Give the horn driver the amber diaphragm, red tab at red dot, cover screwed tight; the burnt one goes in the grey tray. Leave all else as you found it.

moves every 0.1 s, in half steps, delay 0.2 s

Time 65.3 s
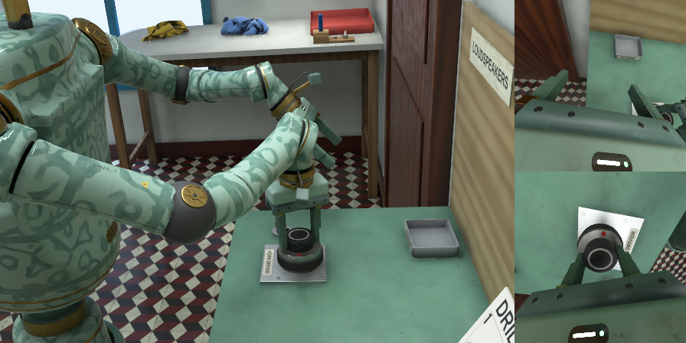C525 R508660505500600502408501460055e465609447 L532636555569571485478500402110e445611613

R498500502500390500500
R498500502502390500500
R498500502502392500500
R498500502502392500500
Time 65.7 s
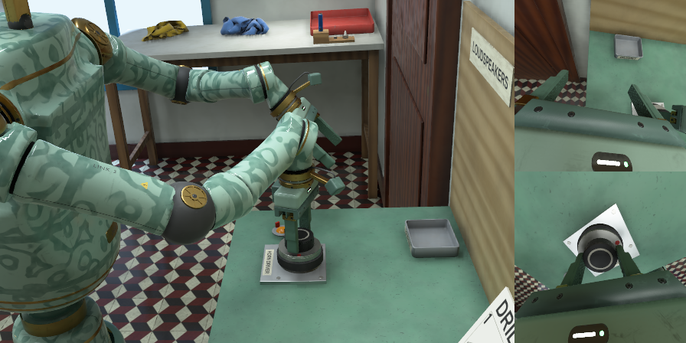C525 R508660505500600502467502406055e464609447 L532636555569571485478500402110e445611613

R498500502502392500500
R498500502502390500500
R498500502502392500500
R498500502502392500500
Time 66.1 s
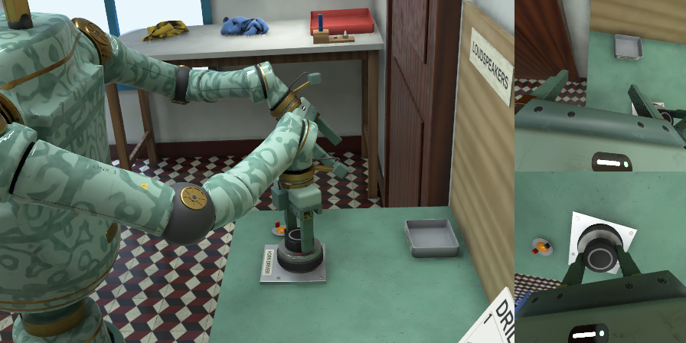C525 R508660505501600502548501412055e464610447 L532636555569571485478500402110e445611613

R498500502502400500500
R498500502502436500500
R498500500500478500512
hold
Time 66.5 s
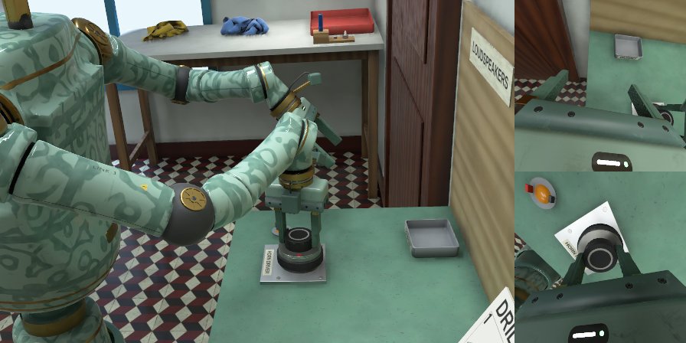C525 R508660505501600502595500469055e464610447 L532636555569571485478500402110e445611613

hold
R500498500
R500498500502510500500
R500498500502548500500
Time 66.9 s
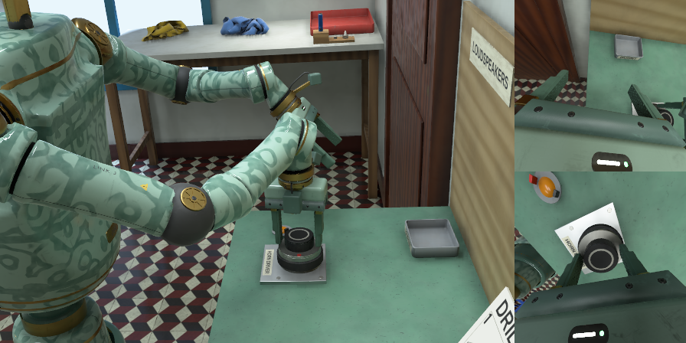C525 R508660506501600502597500474067e464610447 L532636555569571485478500402110e445611613

R500500500500586500500
R500498500500604500500
R498498500500608500500
R498500498500608502500
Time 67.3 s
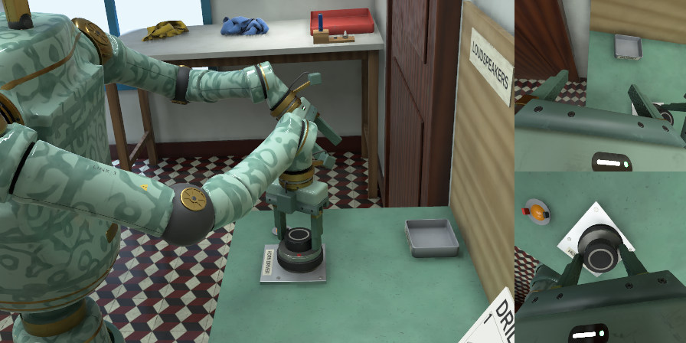C525 R508660506501600502575501434067e464610447 L532636555569571485478500402110e445611613

R500500498500608502500
R500498500500608500500
R498498500500608500500
R498500498500606500500
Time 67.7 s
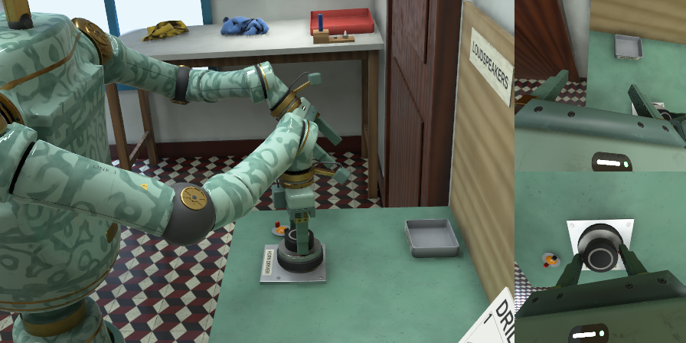C525 R508660505500600502501502400067e464610447 L532636555569571485478500402110e445611613

R500500498498606500500
R500498500498608500500
R500498502500608500500
R500500500500608500500
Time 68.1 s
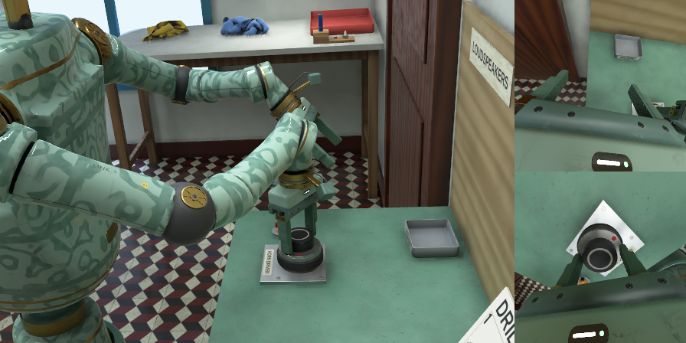C525 R508660505501600502427502432067e464609447 L532636555569571485478500402110e445611613

R500500498500610500500
R498498500500610500500
R498498500500610500500
R500498500500608500500
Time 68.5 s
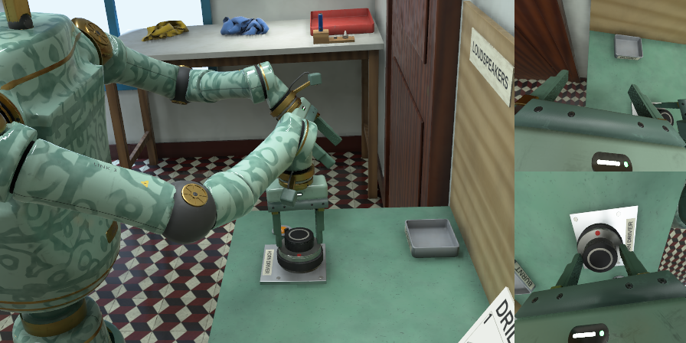C525 R508660506501600502400501508067e465609447 L532636555569571485478500402110e445611613

R500500498502608500500
R498500498502608500500
R498500498500610502500e498504502
R500498500500608502500
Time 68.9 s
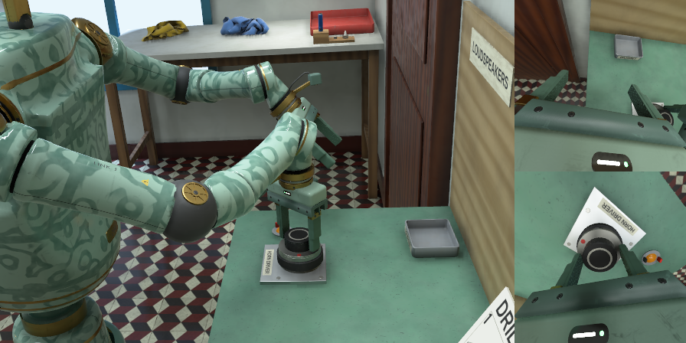C525 R508660505501600502439499580067e465608446 L532636555569571485478500402110e445611613

R500498500500608500500
R500498500500608500500
R498500500500608500500
R498500500500608500500
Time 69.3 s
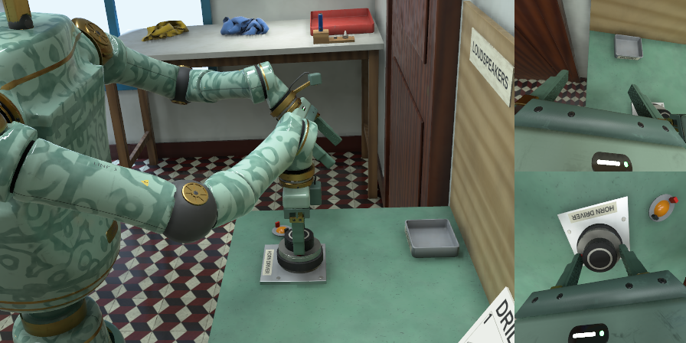C525 R508660505501600502519498598067e465608446 L532636555569571485478500402110e445611613

R500498500500600500500
R500498498500562500500
hold
hold
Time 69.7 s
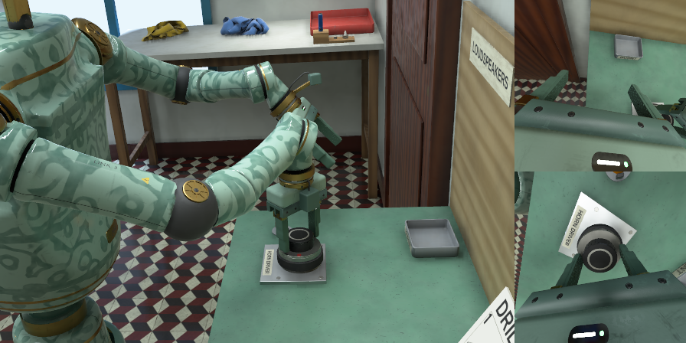C525 R508660506500600502581499558067e465607446 L532636555569571485478500402110e445611613

hold
R498500500500500500460
R498500500500500500460
R500498500500500500460
R500498500500500500490
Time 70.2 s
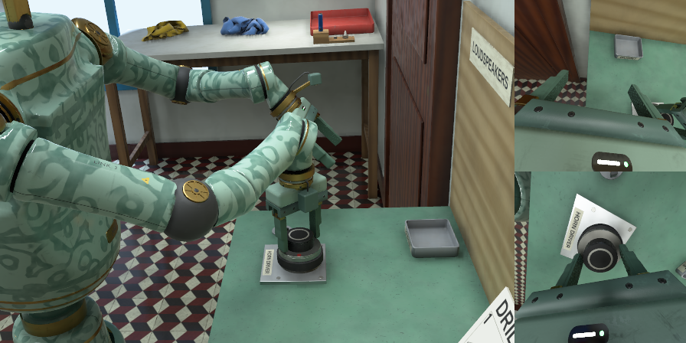C525 R508660505500600502583499555058e466607446 L532636555569571485478500402110e445611613

R500498500500500500490
R500498500500500500490
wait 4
R500498500502454500500
R500498500502406500500
R500498500500394500500
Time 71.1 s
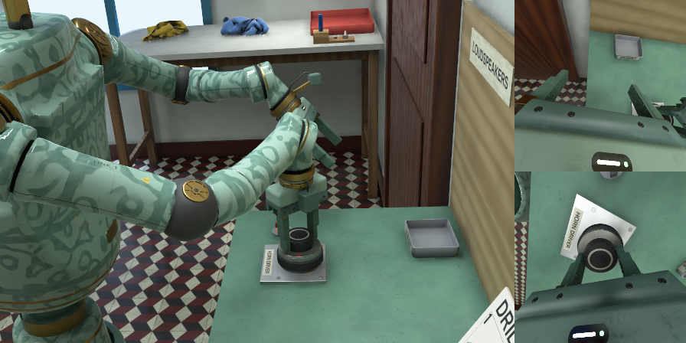C525 R508660505500600502580499560055e466607446 L532636555569571485478500402110e445611613

R500498500500392500500
R500498500502390500500
R500498500502392500500
R500498502502392500500
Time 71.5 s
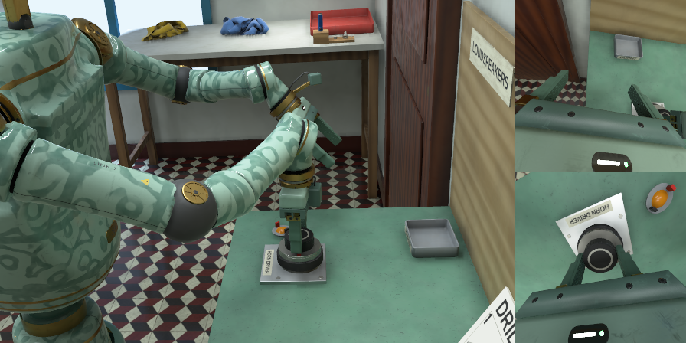C525 R508660505500600502511498599055e465608446 L532636555569571485478500402110e445611613

R500498502502392500500
R498498502502392500500
R498498502502392500500
R498498502502392500500
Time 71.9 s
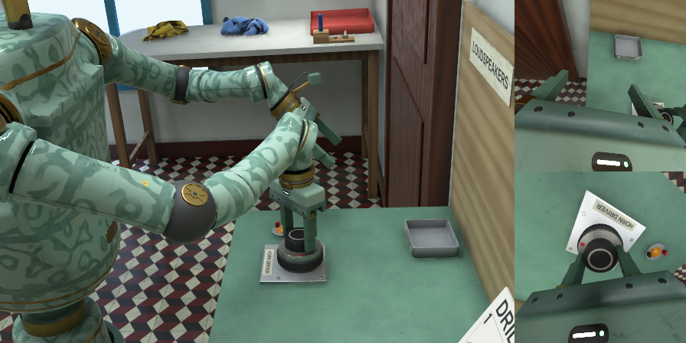C525 R508660505500600502434499575055e465609447 L532636555569571485478500402110e445611613

R498498502502392500500
R498498502500392500500
R498498502500392500500
R498498502502392500500
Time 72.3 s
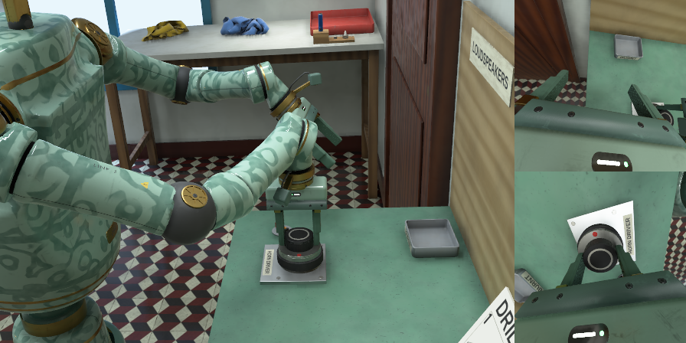C525 R508660505501600502400501501055e465609447 L532636555569571485478500402110e445611613

R498498502500394500500
R498498502500392500500
R498498502500392500500
R498498502500390500500
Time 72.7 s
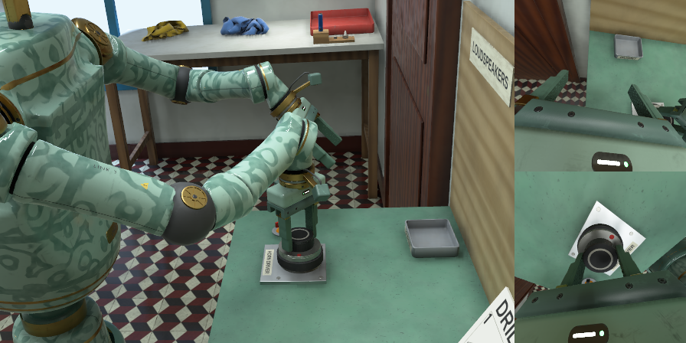C525 R509660505501600502431502427055e464609447 L532636555569571485478500402110e445611613

R498498502500392500500
R498498502500392500500
R498498502500392500500
R498498500500390500500
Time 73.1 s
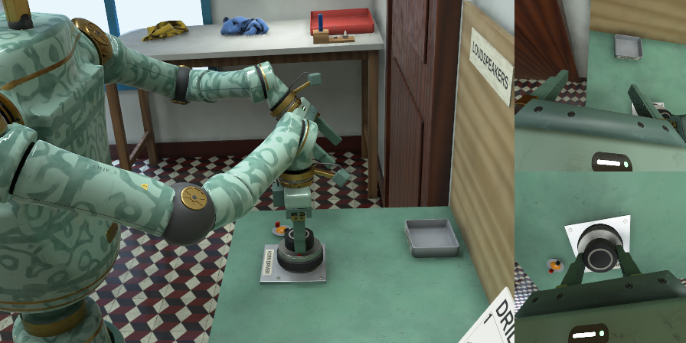C525 R509660505501600502508502400055e464610447 L532636555569571485478500402110e445611613

R498498500500392500500
R498498500500394500500
R498498500500400500500
R498498500500438500500
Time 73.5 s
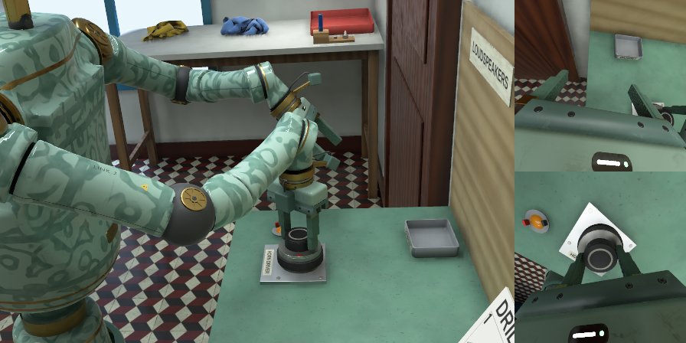C525 R509660505501600502580501439055e464610447 L532636555569571485478500402110e445611613

R498498500500478500512
hold
hold
R500500500
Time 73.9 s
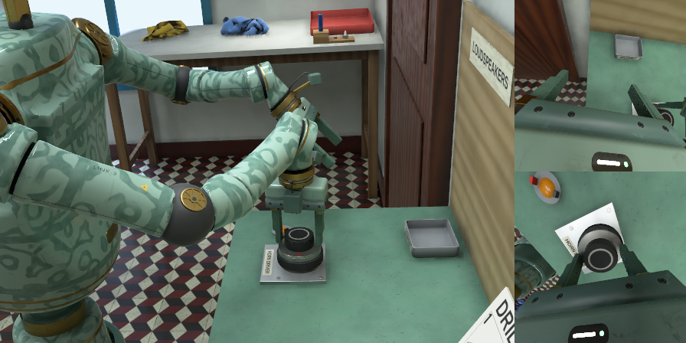C525 R508660505501600502596500474067e464610447 L532636555569571485478500402110e445611613

R500500500500508500500
R498500500500546500500
R498500500500588500500
R500498498500606500500
R500498498500606500500
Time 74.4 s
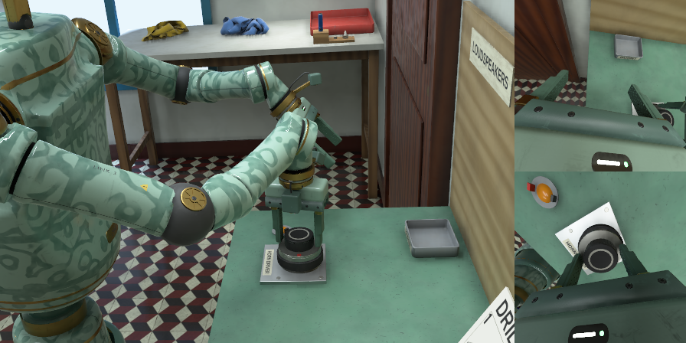C525 R508660506500600502591500459067e464610447 L532636555569571485478500402110e445611613

R500500500500608500500
R500500500500610500500
R498498500500608500500
R498498500500608500500
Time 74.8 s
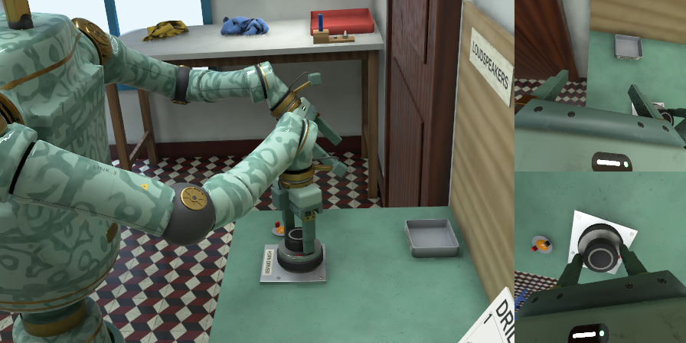C525 R508660505500600502532502405067e464610447 L532636555569571485478500402110e445611613

R500500498500608500500
R500500498500610500500
R498498500500608500500
R498498500500608500500
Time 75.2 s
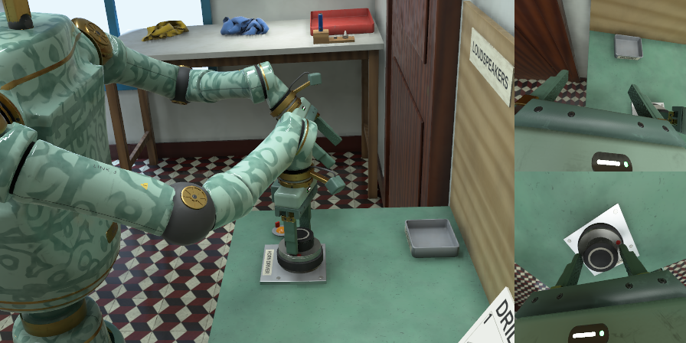C525 R508660506501600502451502413067e464610447 L532636555569571485478500402110e445611613

R500498500500608502500
R500498500500608502500
R500498500500608500500
R500500500500608500500
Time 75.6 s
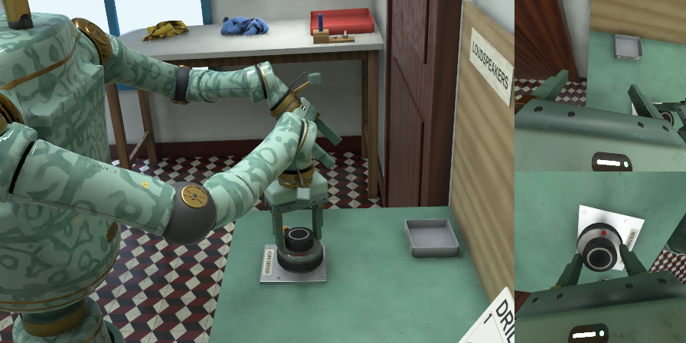C525 R508660506500600502403501477067e465609447 L532636555569571485478500402110e445611613

R500500498500608500500
R498500498500608500500
R498498500500608502500
R498498500500610502500e498502502
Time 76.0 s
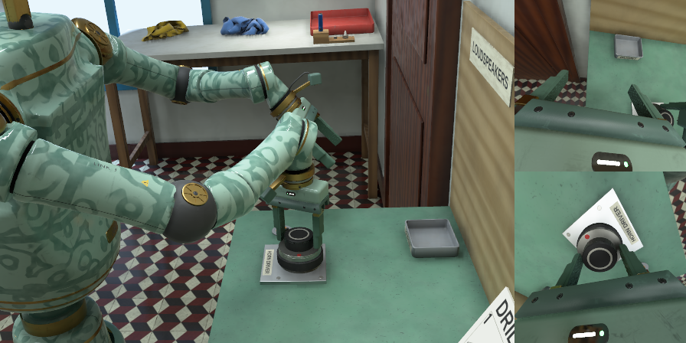C525 R508660506501600502418499557067e465608446 L532636555569571485478500402110e445611613

R500500500500608500500
R500500498500608500500
R500498498500608500500
R498498500500610500500
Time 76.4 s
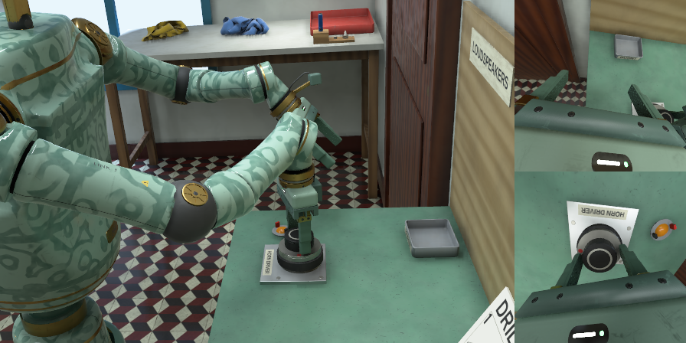C525 R508660506501600502487498599067e465608446 L532636555569571485478500402110e445611613

R498498500500608500500
R500500500500600500500
R500500500500562500500
hold
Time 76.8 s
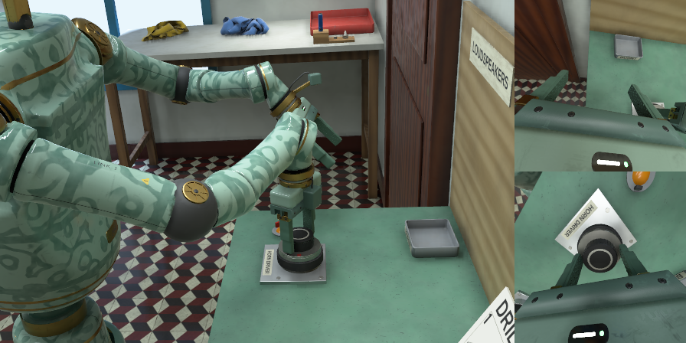C525 R508660506501600502565498576067e465608446 L532636555569571485478500402110e445611613

hold
hold
R500498498500500500460
R500498498500500500460
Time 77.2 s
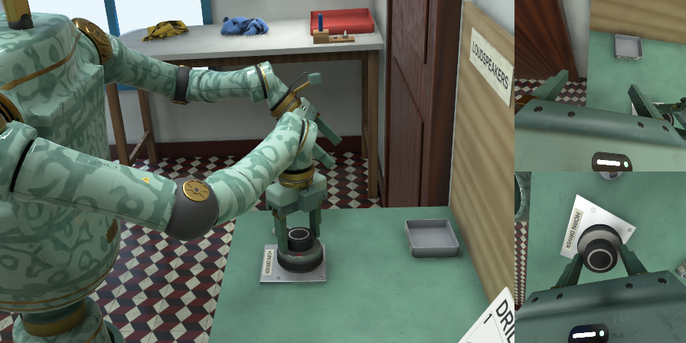C525 R508660506501600502583499556067e466607446 L532636555569571485478500402110e445611613

R500498500500500500460
R500498500500500500490
R500498500500500500490
R500498500500500500490
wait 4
R500498500500454500500
R500498500500408500500
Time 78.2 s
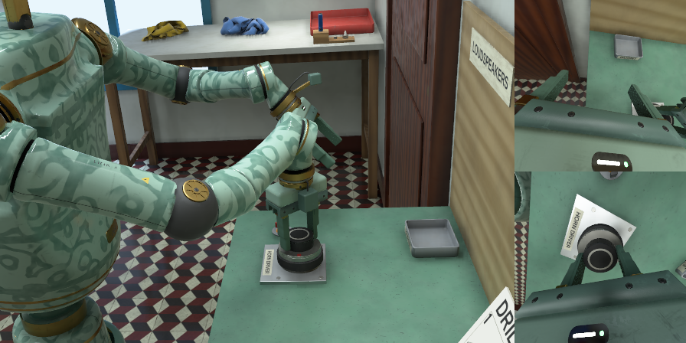C525 R508660505500600502583499555055e466607446 L532636555569571485478500402110e445611613

R500498500500392500500
R500498500500390500500
R500498500500390500500
R500498500500390500500
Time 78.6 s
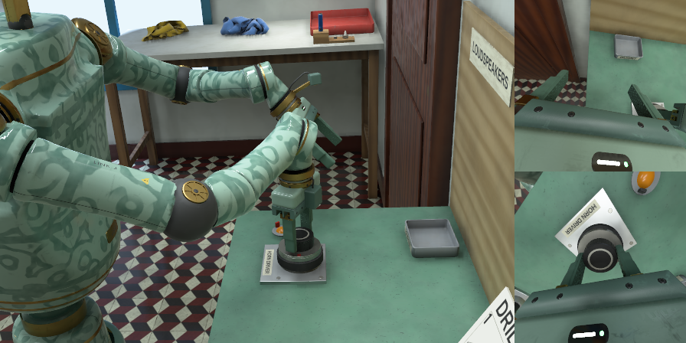C525 R508660505500600502542498591055e465608446 L532636555569571485478500402110e445611613

R500498502500390500500
R500498502500392500500
R500498502502390500500
R498498502502390500500
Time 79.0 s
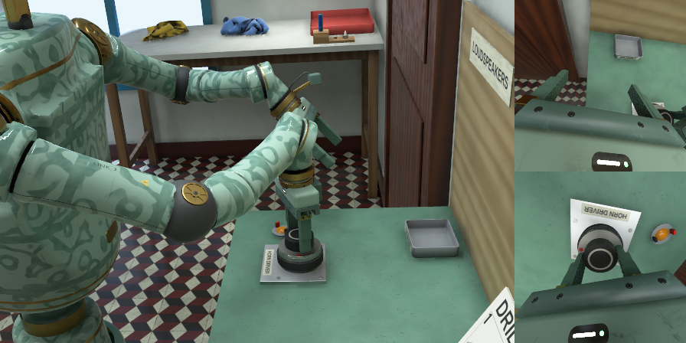C525 R508660505500600502461499592055e465608446 L532636555569571485478500402110e445611613

R498498502500392500500
R498498502500390500500
R498498502502390500500
R498498502500390500500
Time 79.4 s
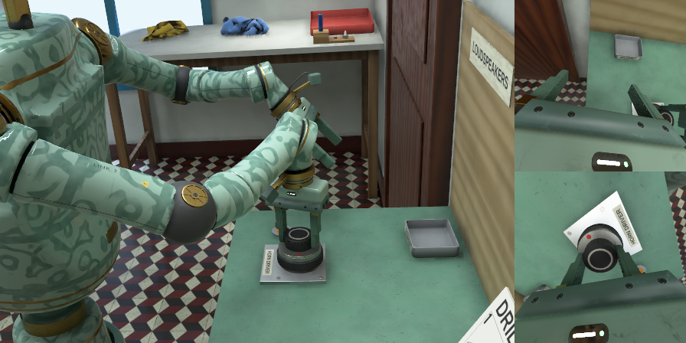C525 R508660505501600502406500533055e465609447 L532636555569571485478500402110e445611613

R498498502500392500500
R498498502502390500500
R498498502500390500500
R498498502500390500500
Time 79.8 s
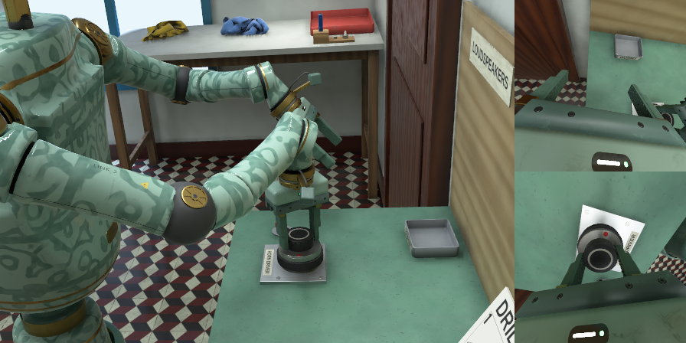C525 R509660505501600502412501452055e464609447 L532636555569571485478500402110e445611613

R498498502502392500500
R498496502500392500500
R498496502500394500500
R498494502500392500500
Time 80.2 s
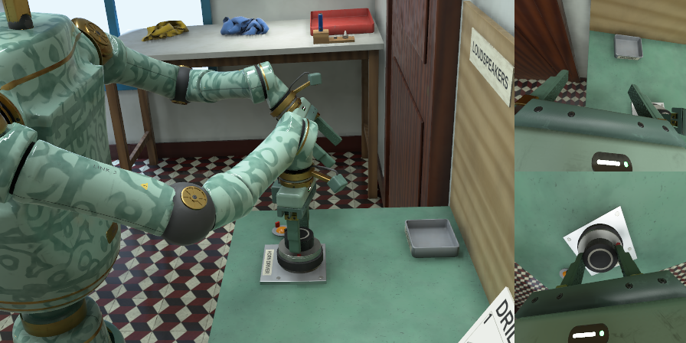C525 R509660505501600502478502402055e464610447 L532636555569571485478500402110e445611613

R498494500502390500500
R498494500502390500500
R498492500500392500500
R498494500500400500500
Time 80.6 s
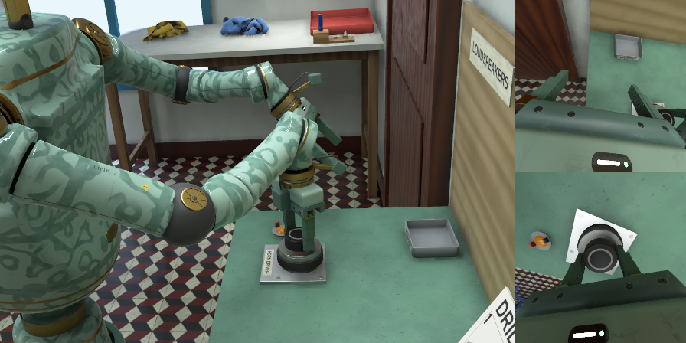C525 R509660505501600502557501418055e464610447 L532636555569571485478500402110e445611613

R498500500500438500500
hold
hold
R500500498500500500500
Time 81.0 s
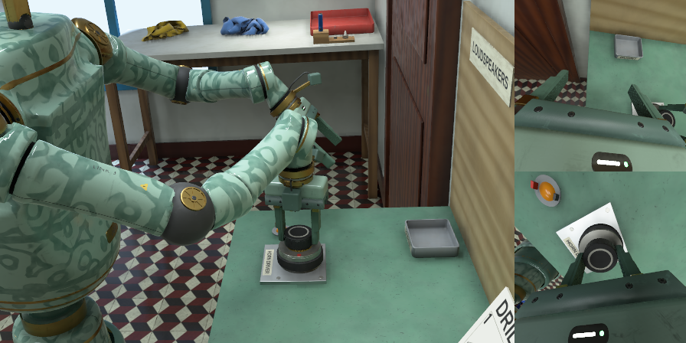C525 R508659506501600502596500472055e464610447 L532636555569571485478500402110e445611613

hold
hold
R498494500
R498488500
R500480500
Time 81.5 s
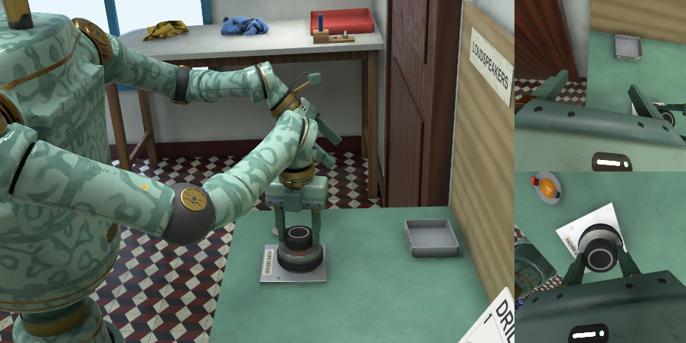C525 R508659505500600502596500473055e464610447 L532636555569571485478500402110e445611613

R500470498 L498498498500500500460
R500464492502502498500 L493500487500498500460
R504462479505504493500 L484502472500498498465
R506476458509506484500 L474504450500496498500
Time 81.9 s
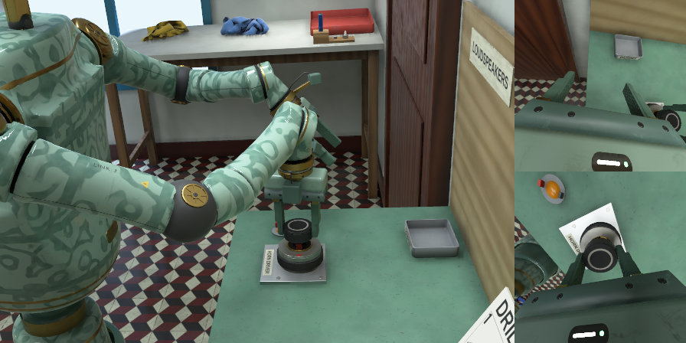C525 R508654505501600502596500473055e465608447 L532636555569571485479500402074e445611613

R507490440514510477500 L464504432500494498500
R508498427515512475500e467542404 L458504420500494498500
R510500423517514474500e455546405 L455506417500492498500
R510500423517514472500 L455506417500492498500
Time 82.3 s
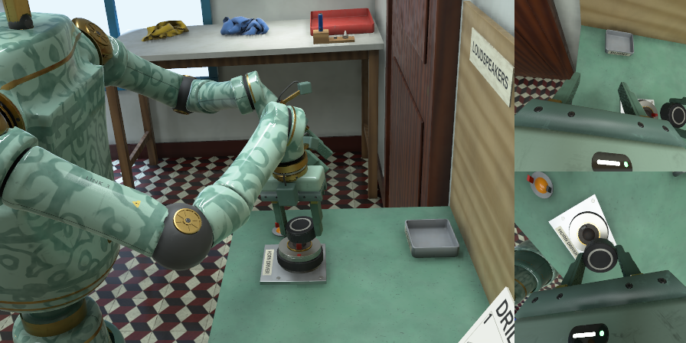C525 R510649495516598510594489467055e464611433 L526638542570570487482500402070e447616608

R509502421517514470500 L457506417500492498500
R509502421517512472500 L460508418500494498500
R509500421519512472500 L461512422500494498500e501544418
R510498423517514472500 L469518433500494498500
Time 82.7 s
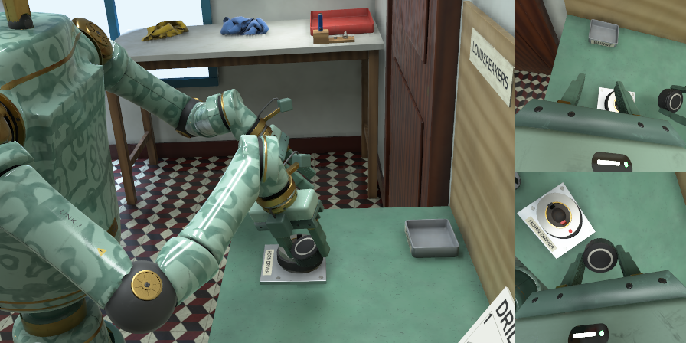C525 R512649477538590520585474454055e453620412 L516640524572569491488500401054e451626593

R508498427515514473500 L479526443
R506498446512510479500e442510454 L488534458
R502498467508506486500e461508475 L494536469
R501500485 L498528480
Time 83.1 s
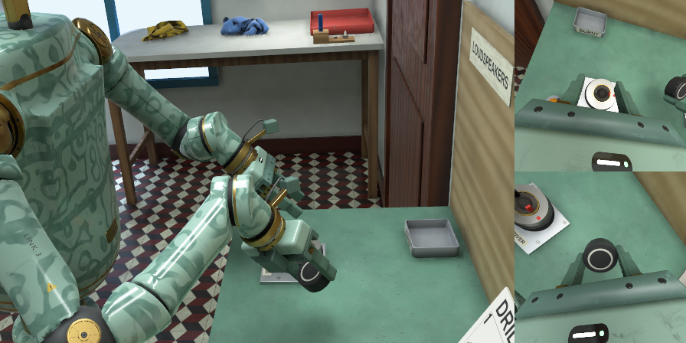C525 R514649460558578525574464443055e437623395 L510645510573568494491500400054e450633578

L497518486
R500500500500500500500 L499510494
hold
hold
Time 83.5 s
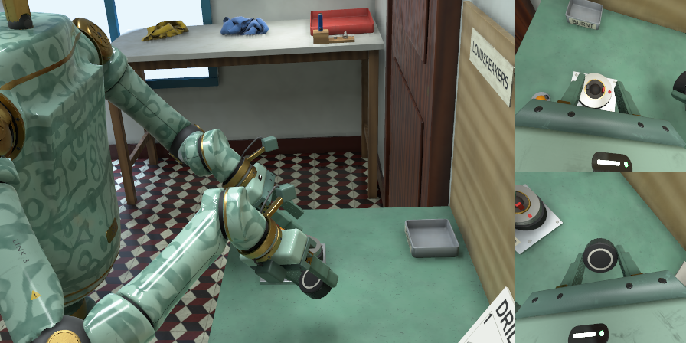C525 R514649457561574526571462441055e432624391 L510651505573568494491500400054e450635574

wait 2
L500506502500500498497
L503512504
L503520504500498500500
L503526504
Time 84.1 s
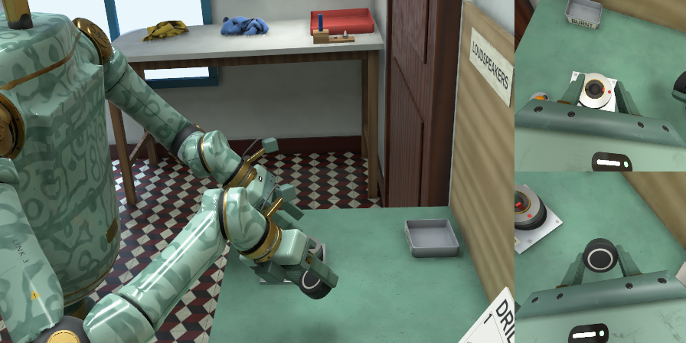C525 R514649457561574526571462441055e432624391 L510651505573568493491500400051e450634575

L500526502
L500520502
L498514500
L498510500
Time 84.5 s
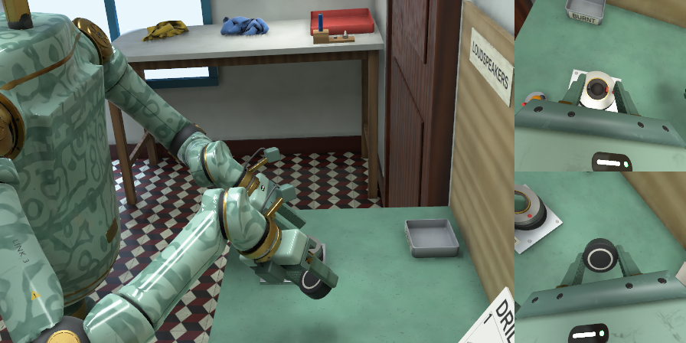C525 R514649457561574526571462441055e432624391 L511657506573568494492500400051e449635576

L500506500
hold
hold
L498498500500500500497
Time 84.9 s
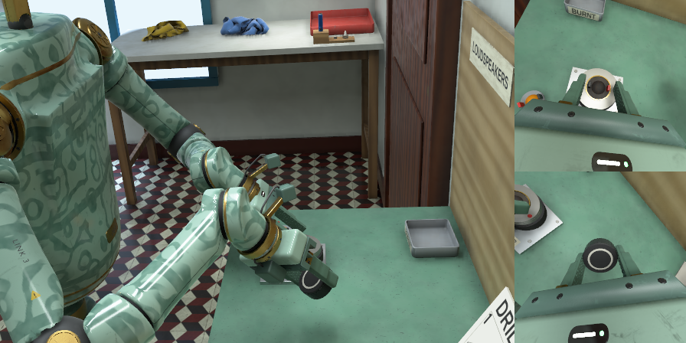C525 R514649457561574526571462441055e432624391 L511659506573568494492500400051e449635577

hold
L498500500500500500497
hold
L500500500500500500497
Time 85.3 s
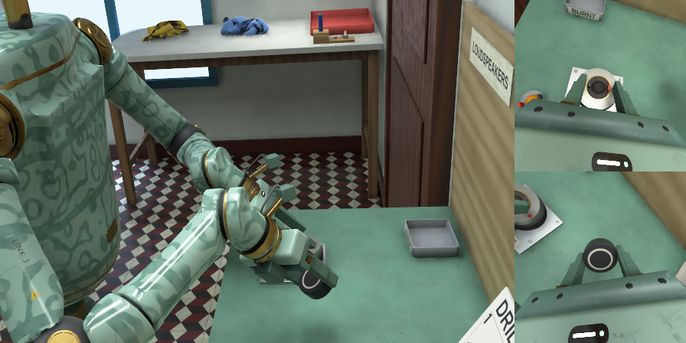C525 R514649457561574526571462441055e432624391 L511659506573568494492500400048e449635577

hold
L500498500500500500497
hold
L498498500500500500497
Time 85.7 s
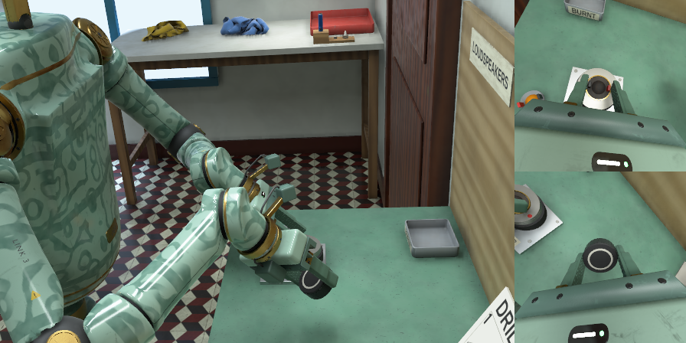C525 R514649457561574526571462441055e432624391 L511659506573568494492500400042e449635577

hold
hold
L500500500500500500497
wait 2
L500496500
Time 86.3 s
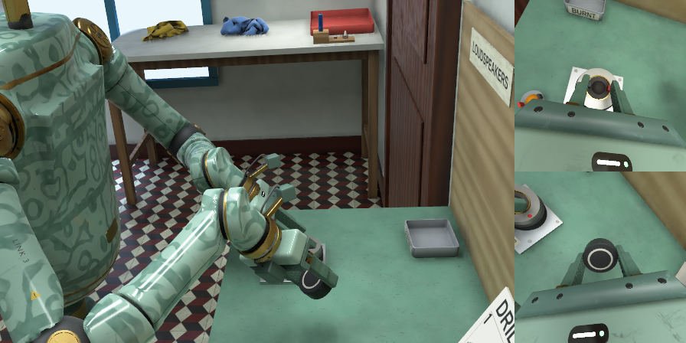C525 R514649457561574526571462441055e432624391 L511659506573568494492500400039e449635577

L500492500
L500484502
L507476503500502500500
L527472505500504500500
L551470509500506498500
